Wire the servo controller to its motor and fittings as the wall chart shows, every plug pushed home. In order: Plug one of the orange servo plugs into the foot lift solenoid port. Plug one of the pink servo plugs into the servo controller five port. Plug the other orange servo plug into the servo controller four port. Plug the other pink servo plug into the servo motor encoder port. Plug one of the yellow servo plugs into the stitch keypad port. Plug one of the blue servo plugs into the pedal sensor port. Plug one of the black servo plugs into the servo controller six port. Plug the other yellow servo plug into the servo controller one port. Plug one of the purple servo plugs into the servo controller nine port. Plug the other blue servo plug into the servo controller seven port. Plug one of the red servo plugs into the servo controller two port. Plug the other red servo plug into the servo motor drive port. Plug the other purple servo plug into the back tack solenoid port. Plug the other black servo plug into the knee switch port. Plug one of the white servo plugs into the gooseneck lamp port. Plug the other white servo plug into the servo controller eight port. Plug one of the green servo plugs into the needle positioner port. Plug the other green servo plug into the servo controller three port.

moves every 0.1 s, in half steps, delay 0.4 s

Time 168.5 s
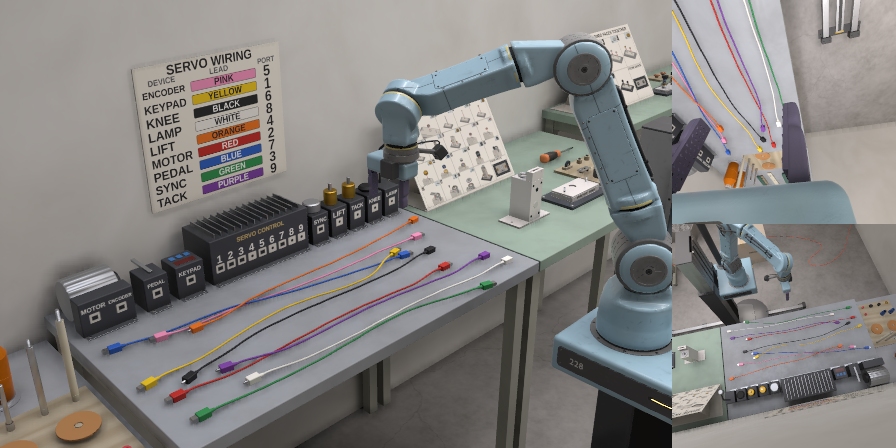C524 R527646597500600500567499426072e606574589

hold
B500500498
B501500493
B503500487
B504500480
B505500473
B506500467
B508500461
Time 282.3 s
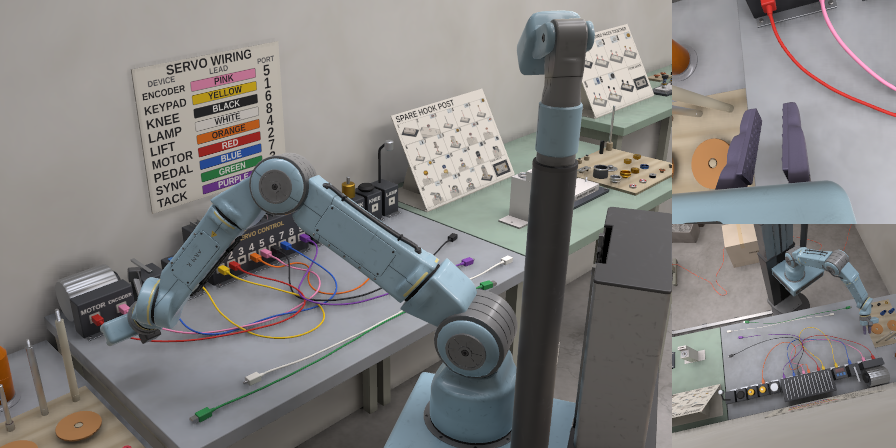C524 R390702577449564557574500567021e474613551

R500500500 B498495496
B494487487
B489477476
B484467466
B480457458
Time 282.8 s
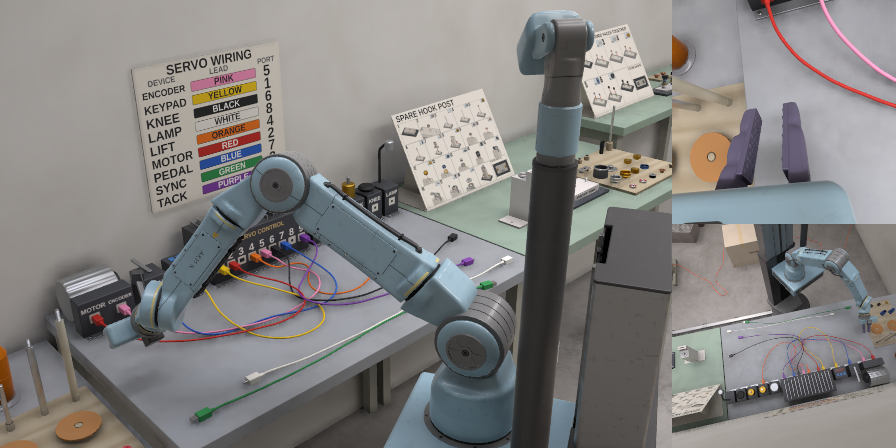C524 R391702576450565557575499566021e474612550

B479449451
B479443446
B480440443
B482439443
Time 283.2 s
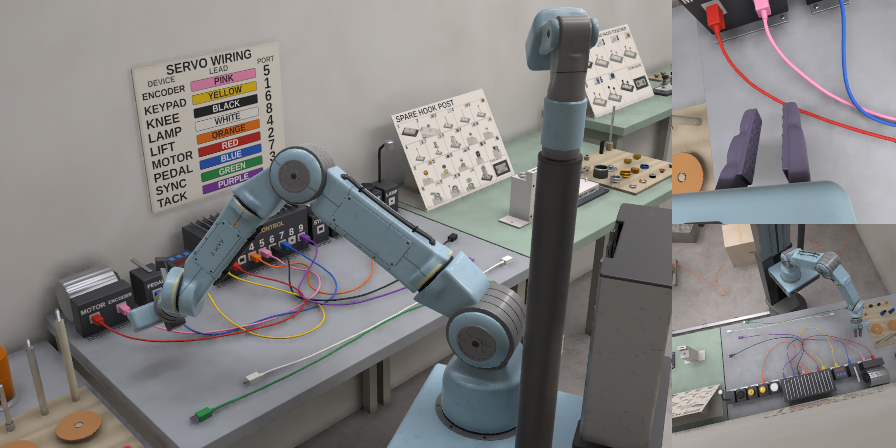C524 R403703594454565561579499561021e485612562

B485440445
B489443448
B492448452
B495456459
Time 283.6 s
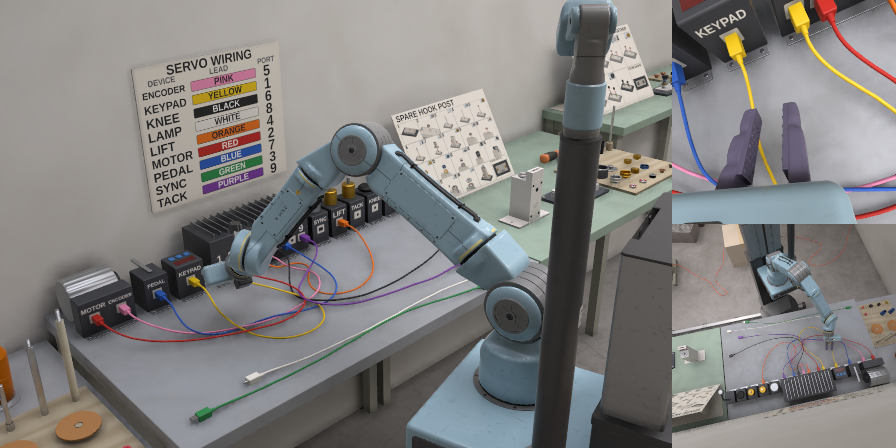C524 R437702638464565567588499548021e512612594

B498466468
B499477479
B499489489
hold
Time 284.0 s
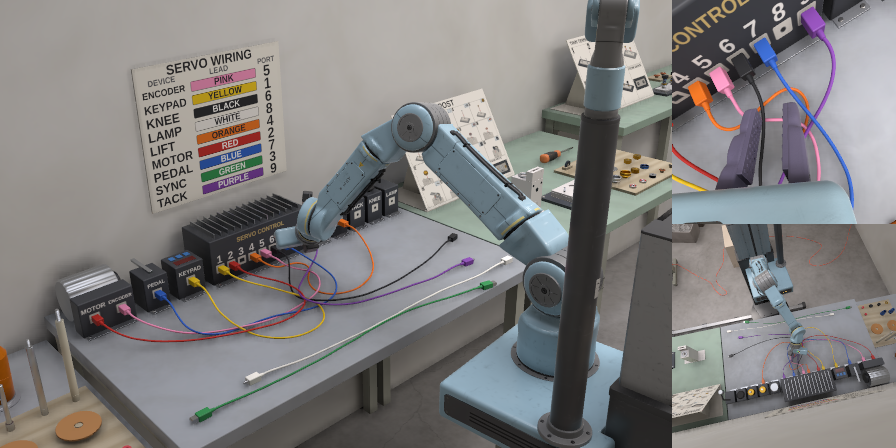C524 R475703679475565572594500533021e542612623

hold
hold
hold
hold
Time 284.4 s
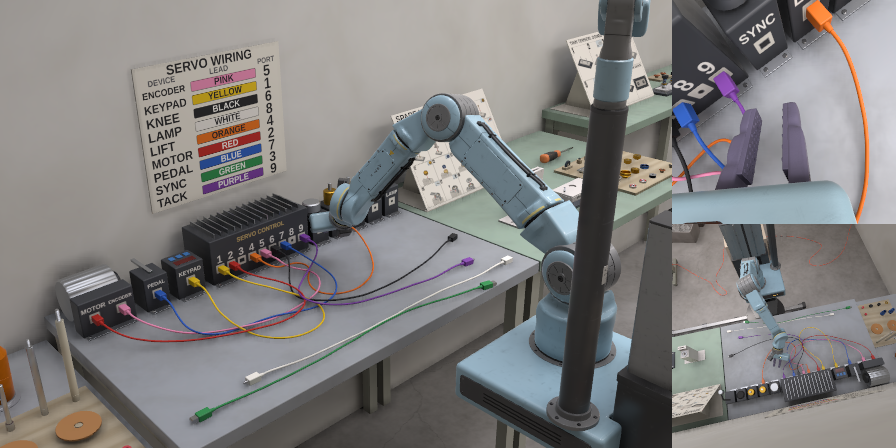C524 R492702696480565574596500527021e555612635

R504500500500498500504
R526500494494488498500
R552500488490474496500
R570498486486462494500
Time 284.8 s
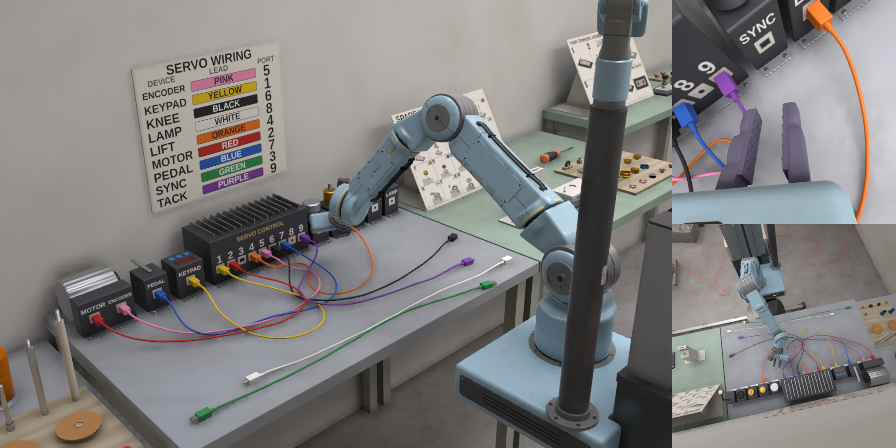C524 R491702695480565574596499526021e555612635

R574500484482456490500
R572500484482454488500
R568502484482452486500
R562502486482452484500
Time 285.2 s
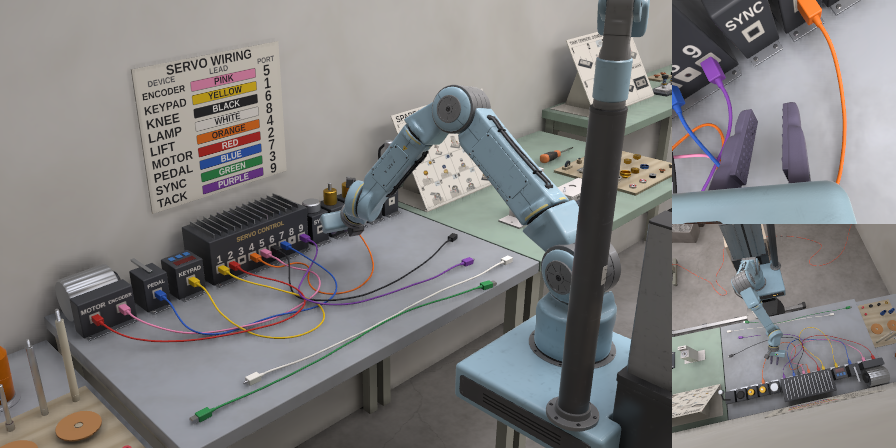C524 R499702694472569567592499539025e561608637

R558502486482452482500
R556500484484452480500
R554500486484452478500
R554498488486454474500
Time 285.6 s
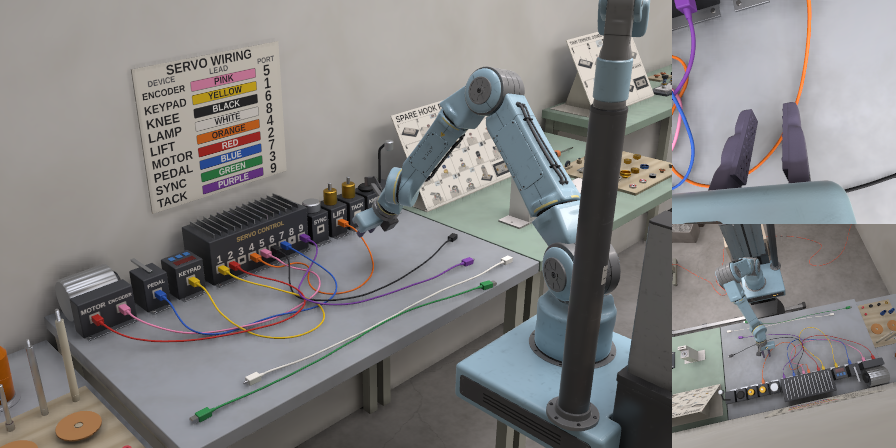C524 R514703690459579545573499568025e578600640

R554500488488454470500
R554500486490454468500
R554500486494454466500
R554500486496452464500
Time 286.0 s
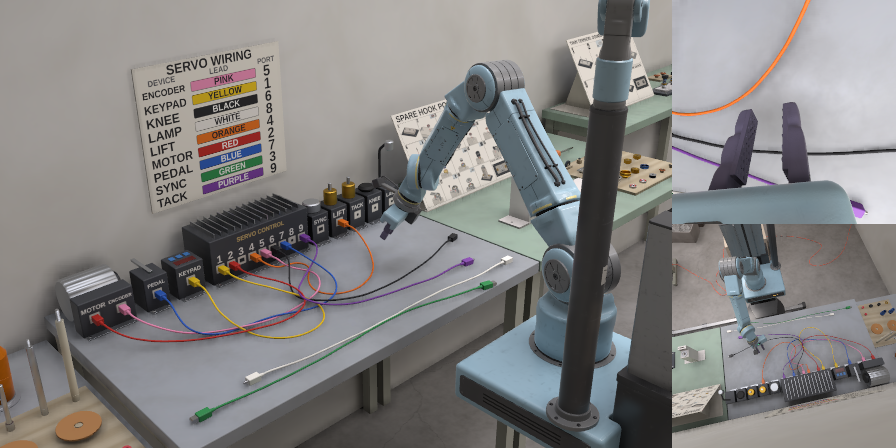C524 R525703687459588523548499588025e577595633

R556500484498452462500
R558502484502452460500
R558500484506454460500
R560500484510454460500
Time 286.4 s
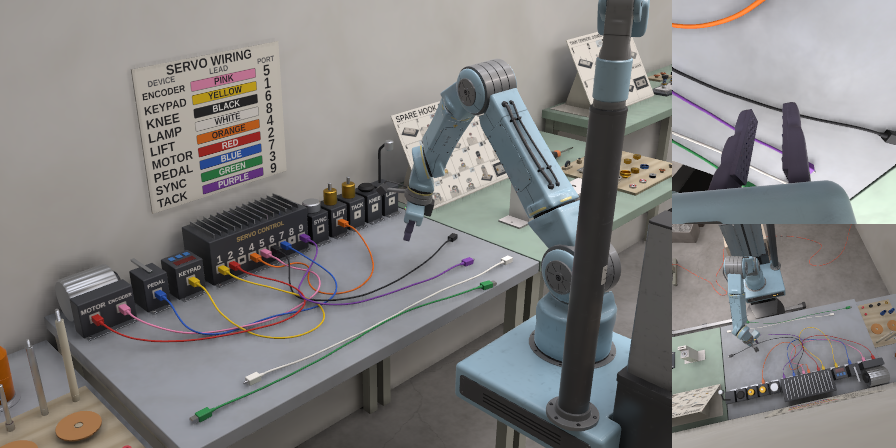C524 R539702684479598503510499599025e572594630

R564504484514452460500
R568512484516454462500
R568520486518456464500
R552530496516466472500
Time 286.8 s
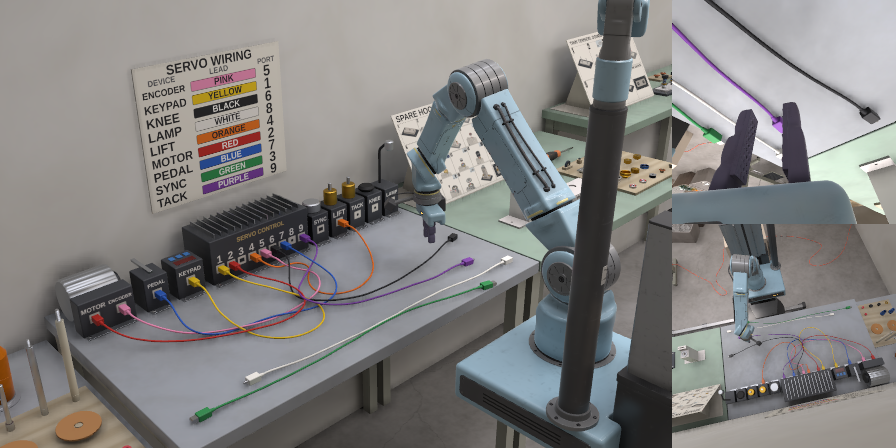C524 R552703680507600503474499597025e567594625

R532534504512478482500
R516524504506488492500
R504508500
R500500500502500500500
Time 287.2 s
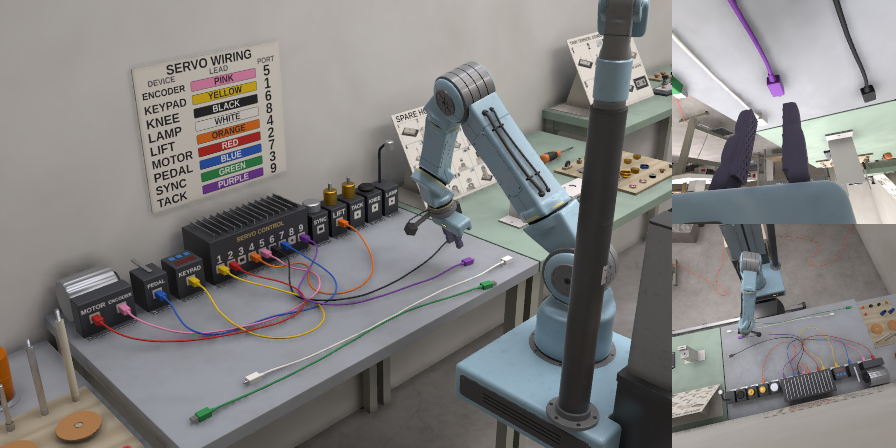C524 R566706677530593520444500583025e559593617

hold
hold
hold
hold
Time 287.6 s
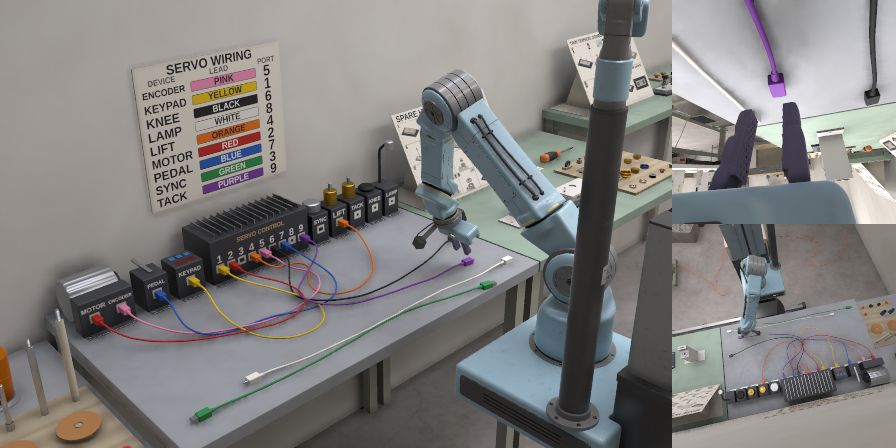C524 R569710677533591526438500578025e553597616

R498502500
hold
hold
R498500500
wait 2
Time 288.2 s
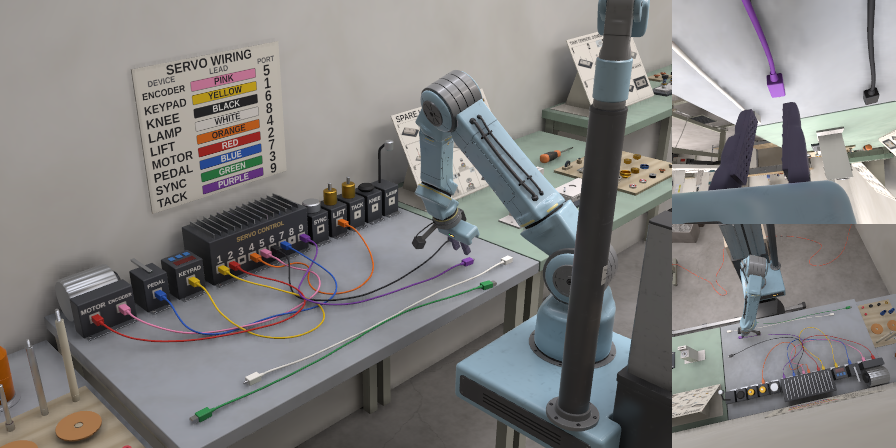C524 R569710677533591527438499578025e553597616

R514526510500510500500e498520526
R524548520500518500500e492538546
R524550520498514498500
R516536512500506500500
R508520506
R502506502500500500500
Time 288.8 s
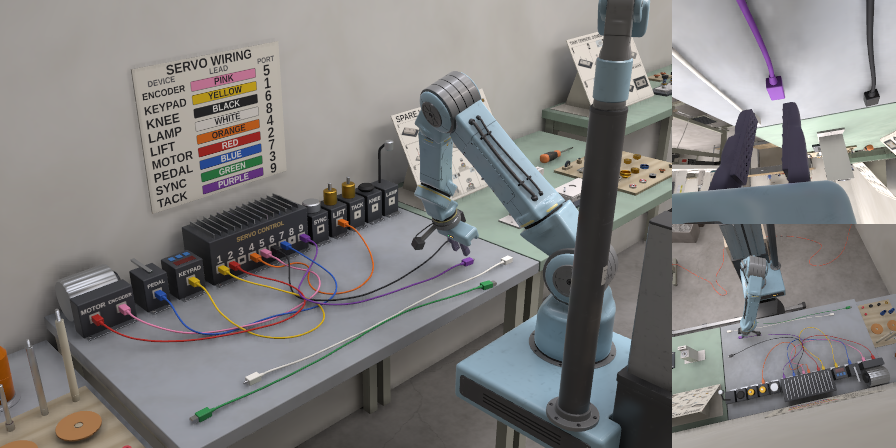C524 R570712678534591526440499580025e552599618

hold
R500500500500500500475
hold
hold
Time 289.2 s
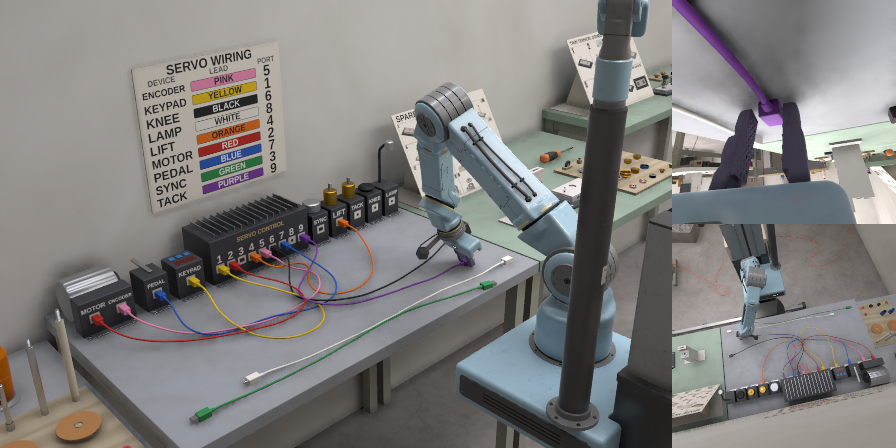C524 R574721681535591523445500584025e551606625

hold
hold
hold
hold
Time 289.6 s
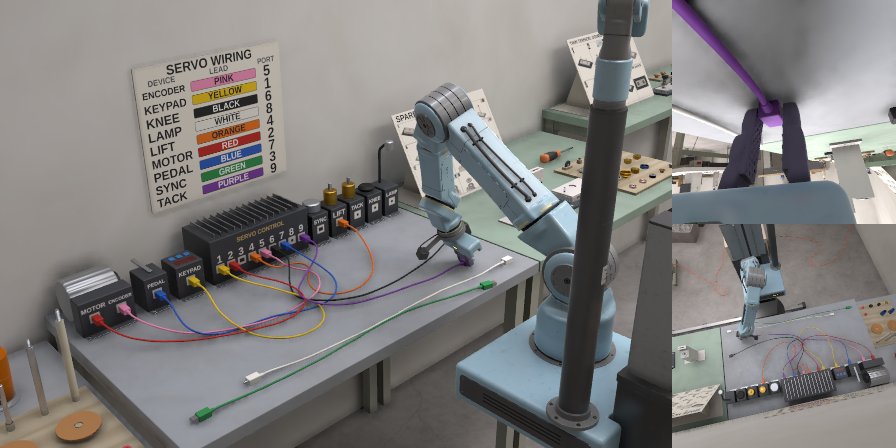C524 R574721681536590523445500584017e551606625

hold
R498468500500494500500
R492438504500484500500
R476430516500466500500
R458442530500450498500
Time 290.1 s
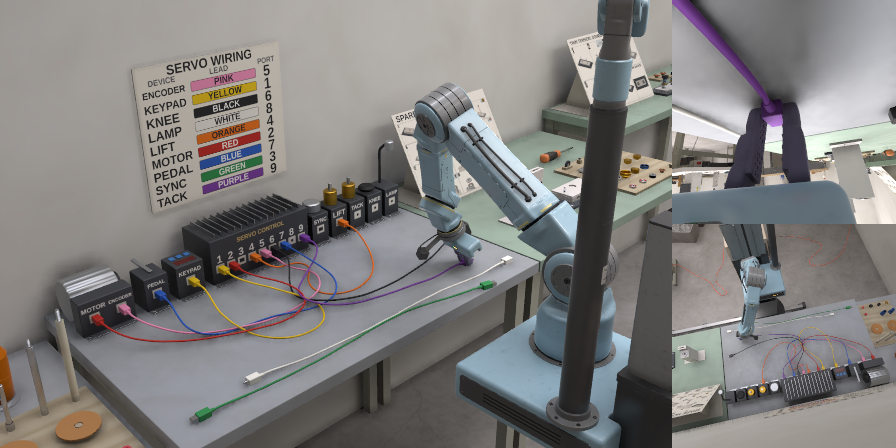C524 R574721681536590523445500584016e551606625

R446460538500442498500
R444478540500442500500
R444492542500442500500
R446498540500440500500
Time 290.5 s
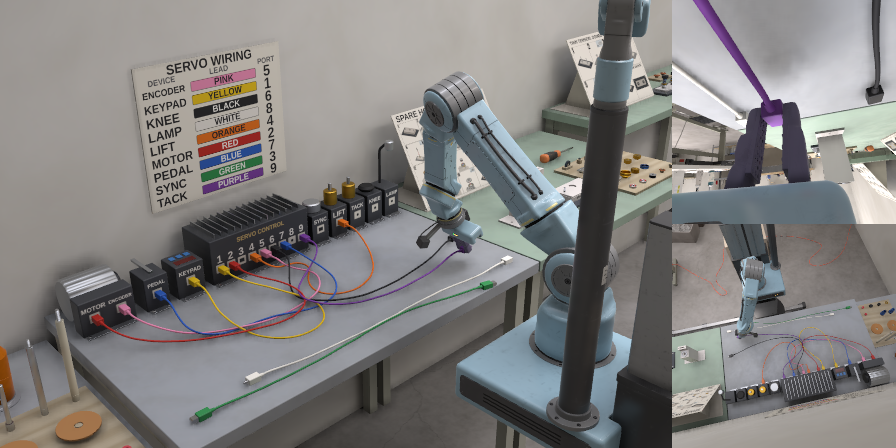C524 R571710683532591528435500576016e555598620

R446500538500440500500
R448500536500442500500
R450500536500442502500
R450500538500440502500
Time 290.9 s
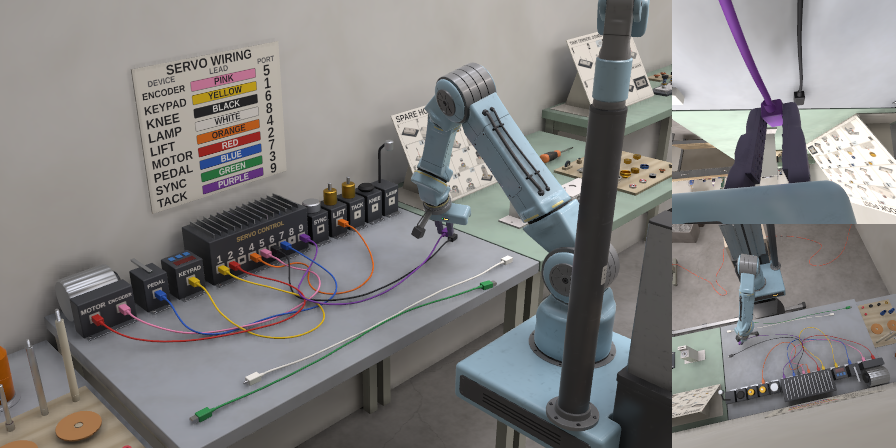C524 R559704691518591539409501540016e561595621

R450500540500442500500
R446500542500442500500
R442502546500442500500
R436500550502444500500e564558576
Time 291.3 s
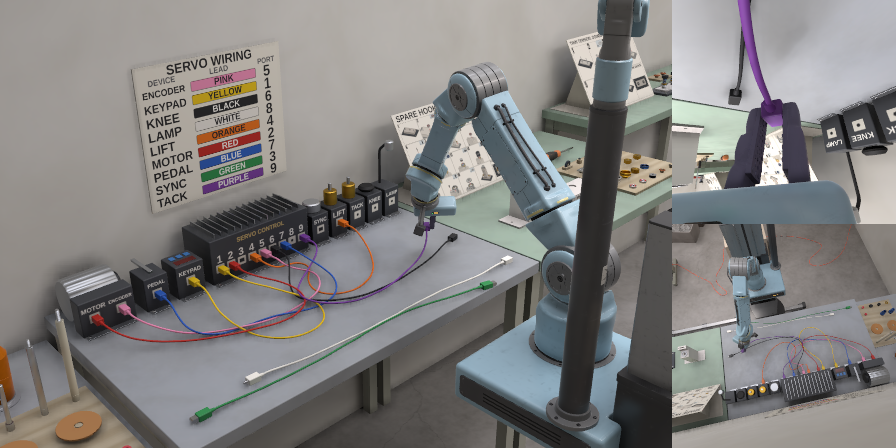C524 R548704700499591542400501496016e569596630

R424502562500456502500e536574572
R420506568500474502500e494584560
R422522562500486500500
R438536552500496500500
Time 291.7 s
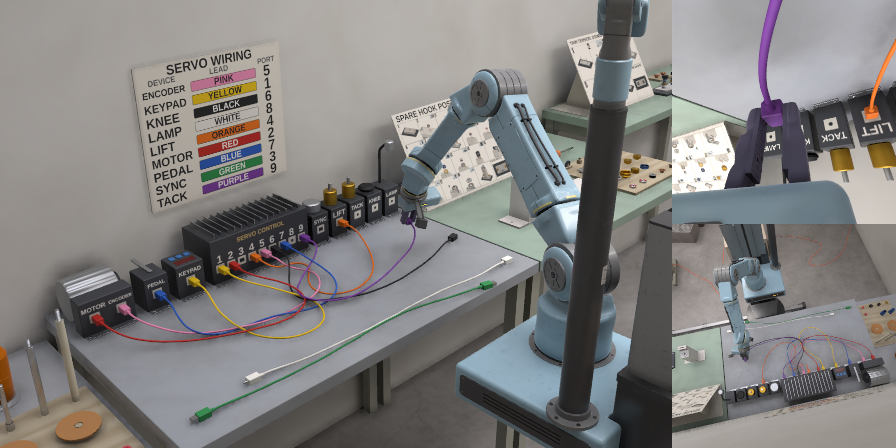C524 R536705709481591537412501453016e582602643

R456536538
R472530526
R486516514
hold
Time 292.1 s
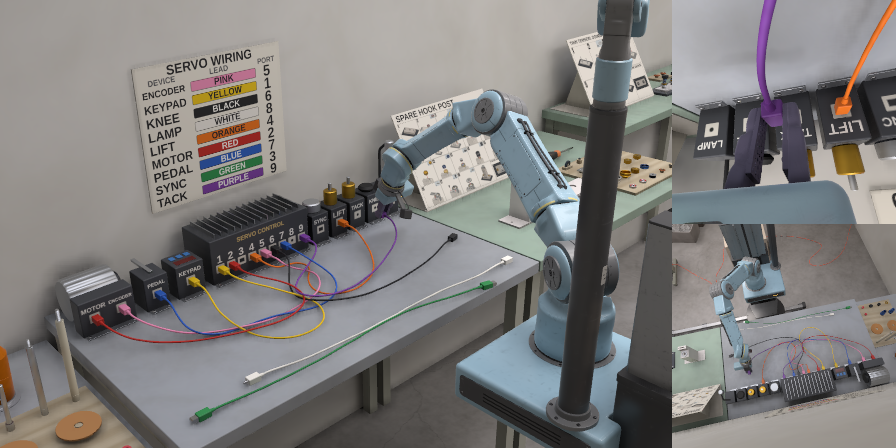C524 R519706723472591532425501434016e584619657

hold
hold
R492500508
R484500514498500500500
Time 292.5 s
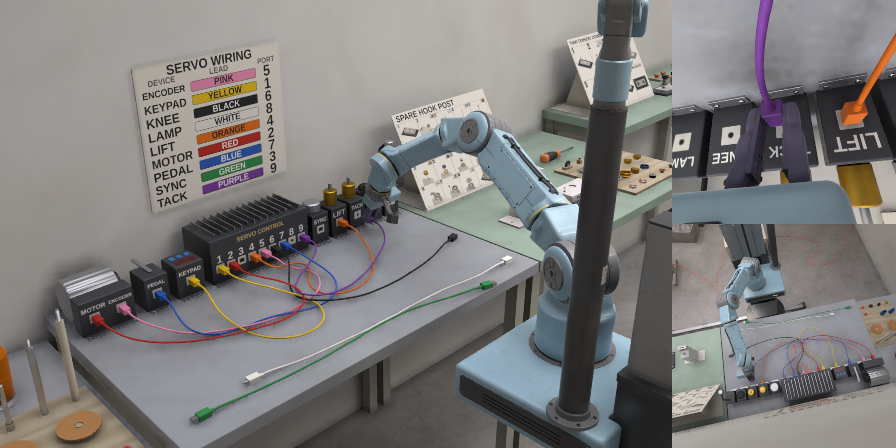C524 R512712730472591532425500434016e578631660

R484502514
R488500512
R490498512
R488500512
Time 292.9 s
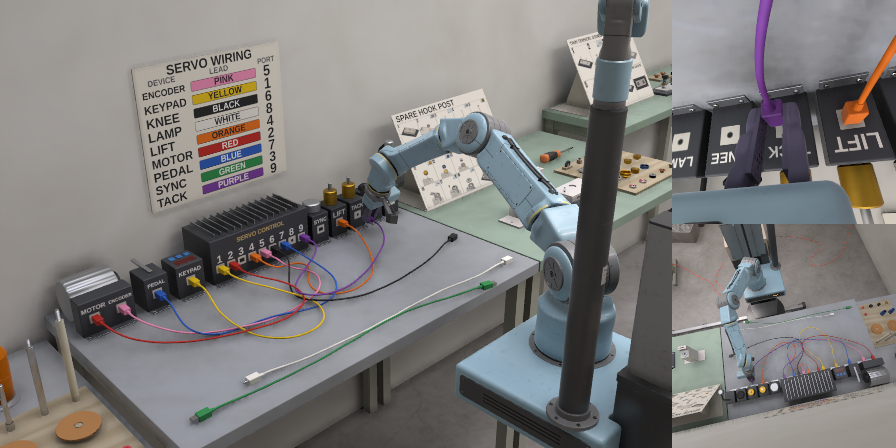C524 R512712730472591532425501434016e577631660

R488502514502500500500
R486502518504500502500
R484502520
R484500518504500504500
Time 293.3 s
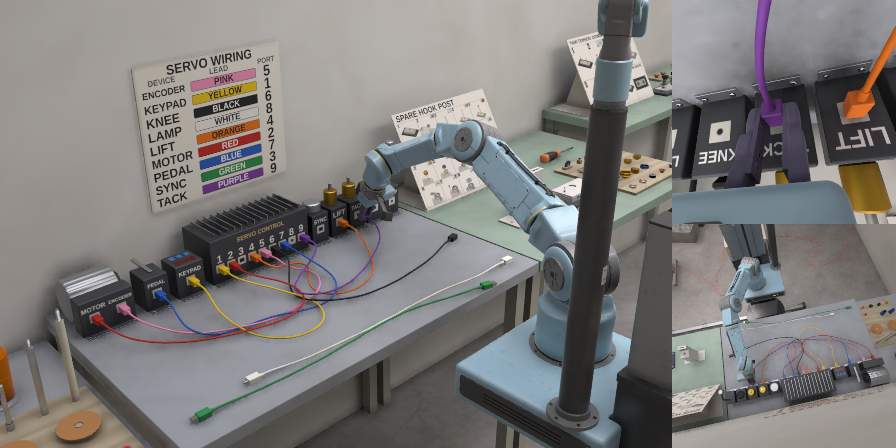C524 R509712733472591531425500434016e575636661

R484500520
R484500520506498504500
hold
hold
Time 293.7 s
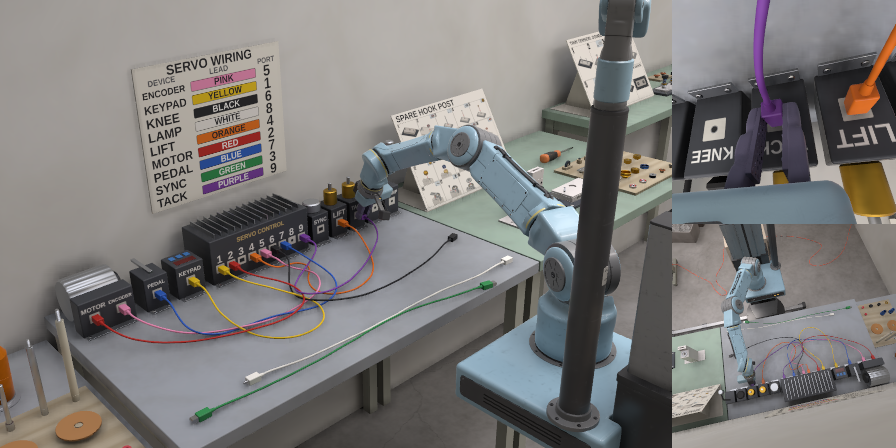C524 R508712734472591531425500434016e573639661

R492500508504500502500
R500500500502500500500
R502500498500500500500
R502502498500500500510
R502500498500500500505
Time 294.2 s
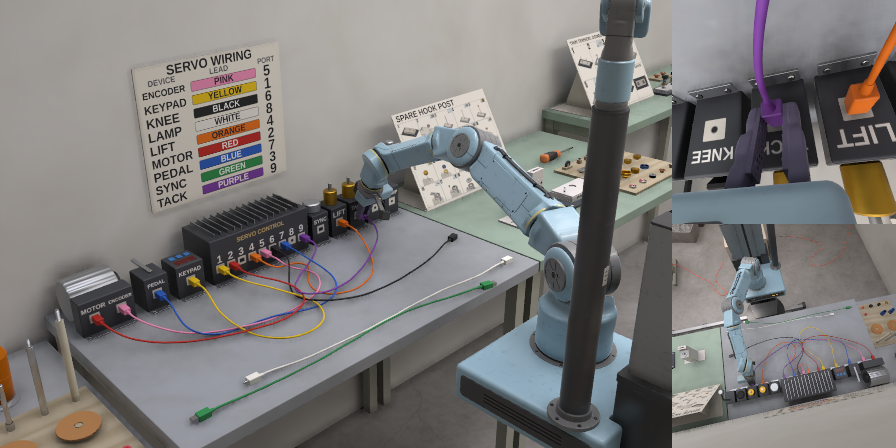C524 R508712734472591531425500434016e573639661

hold
hold
R502496498
R510478490500502500500
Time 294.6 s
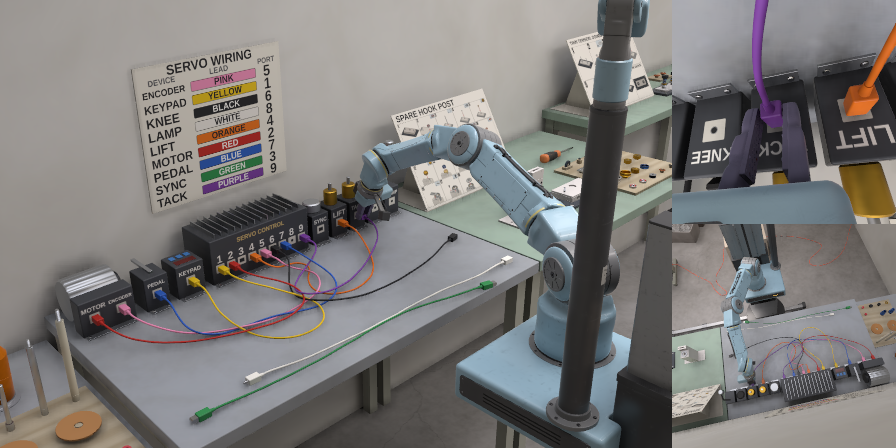C524 R508712734472591531425500434024e573638661

R522460480500506500504
R548454468500524500500
R572464460500544500500
R582476460500554500500
